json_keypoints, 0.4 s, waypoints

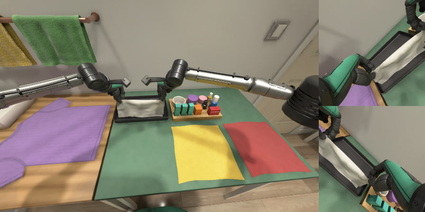R 584 -65 903, 0 0 -100, 98 18 0, 0, tips 15 45 122, 23 56 125, 5 54 123, -11 43 56, -22 42 51. L 588 143 897, -1 1 -100, -99 17 1, 0, tips 17 -46 121, 24 -58 125, 5 -55 124, -10 -43 56, -22 -42 51. Base. Head -5 36. Camera 150 -8 1281, 71 -7 -70, -9 -100 1
{"right": {"points": [584.9, -65.2, 1022.9, 574.4, -66.9, 903.0, 594.1, -63.4, 902.9], "thumb": [15.4, 44.9, 121.8], "index": [22.6, 56.0, 124.8], "middle": [5.2, 53.8, 123.1], "ring": [-10.6, 42.9, 55.9], "little": [-21.9, 41.6, 51.2]}, "left": {"points": [589.0, 141.6, 1016.9, 578.2, 144.7, 897.0, 597.9, 141.3, 896.8], "thumb": [16.8, -45.8, 121.2], "index": [23.9, -58.3, 125.2], "middle": [4.8, -54.5, 124.1], "ring": [-9.8, -43.4, 56.2], "little": [-22.2, -41.7, 50.8]}, "base": [0.0, 0.0, 0.000], "head": [-0.087, 0.630]}

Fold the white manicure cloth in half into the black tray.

{"right": {"points": [583.7, -65.2, 1026.6, 573.3, -66.9, 906.7, 592.9, -63.4, 906.5], "thumb": [18.7, 66.1, 111.1], "index": [20.6, 43.2, 119.6], "middle": [5.1, 44.5, 118.2], "ring": [-10.8, 43.1, 55.5], "little": [-21.2, 41.3, 52.0]}, "left": {"points": [588.1, 142.5, 1017.1, 577.8, 144.9, 897.1, 597.5, 141.5, 897.1], "thumb": [18.6, -65.6, 111.1], "index": [20.9, -44.6, 120.0], "middle": [5.3, -44.2, 118.7], "ring": [-9.9, -43.2, 56.3], "little": [-21.9, -41.7, 50.7]}, "head": [-0.087, 0.628]}
